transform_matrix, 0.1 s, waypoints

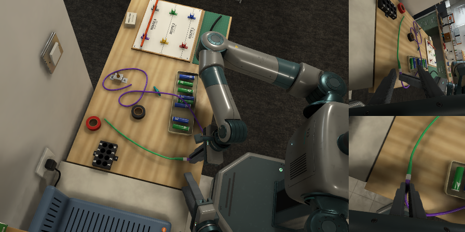R 475 58 35, 33 11 -94, 20 -98 -5, 9. L 485 177 131, 42 -78 -47, 6 -49 87, 54. Camera 545 418 1111, 3 -43 -90, -98 -21 7
right matrix: 0.923 0.200 0.328 0.475 0.171 -0.979 0.114 0.058 0.344 -0.049 -0.938 0.035; gripper: 0.009
left matrix: 0.905 0.064 0.420 0.485 0.395 -0.491 -0.776 0.177 0.157 0.869 -0.470 0.131; gripper: 0.054

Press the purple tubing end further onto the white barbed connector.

right matrix: 0.921 0.204 0.333 0.475 0.187 -0.979 0.081 0.059 0.342 -0.012 -0.940 0.018; gripper: 0.000
left matrix: 0.908 0.066 0.414 0.485 0.390 -0.495 -0.776 0.181 0.154 0.866 -0.475 0.133
